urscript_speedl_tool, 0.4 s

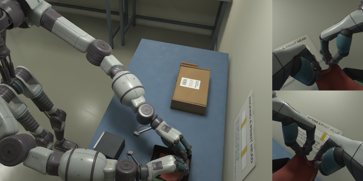R 188 968 422, 69 72 7, 71 -69 9, 0, tips 23 57 150, 30 75 156, 5 70 156. L 206 968 493, 52 72 -45, -55 69 46, 0, tips 23 -55 150, 30 -74 156, 6 -70 155. Base. Camera 1939, 0 74 68, 100 0 0

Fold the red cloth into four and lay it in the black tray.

speedl(in_tool([0.009, -0.042, 0.018, 0.10, -0.01, 0.01]), a=5) # right
rq_move(255) # right
set_thumb([0.000, 0.000, 0.000]) # right
set_index([0.000, 0.000, 0.000]) # right
set_middle([0.000, 0.000, 0.000]) # right
speedl(in_tool([0.007, 0.042, 0.020, -0.10, 0.02, 0.03]), a=5) # left
rq_move(255) # left
set_thumb([0.000, 0.000, 0.000]) # left
set_index([0.000, 0.000, 0.000]) # left
set_middle([0.000, 0.000, 0.000]) # left
set_base([0.000, 0.000, 0.000])
